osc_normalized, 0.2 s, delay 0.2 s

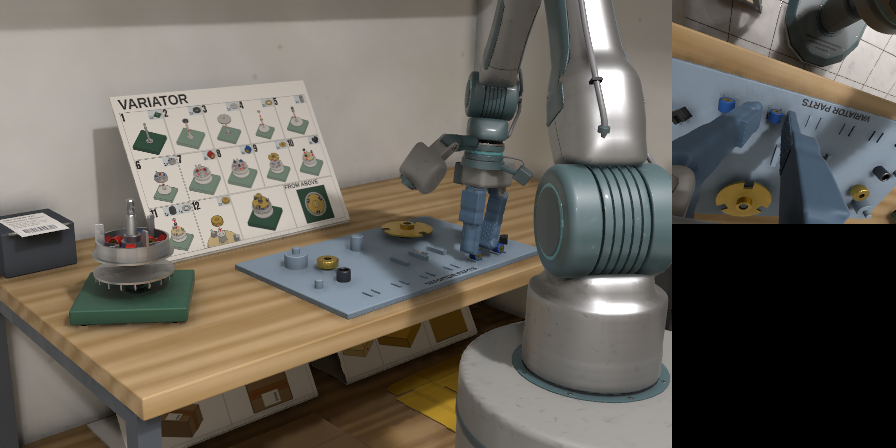R 406 -259 37, 0 12 -99, 2 99 12, 28. Base. Camera -404 795 460, 71 -65 -28, -68 -74 1

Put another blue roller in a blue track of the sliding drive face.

[-0.002, 0.001, -0.003, 0.000, 0.000, 0.000, 0.38, 0.000, 0.000, 0.000]
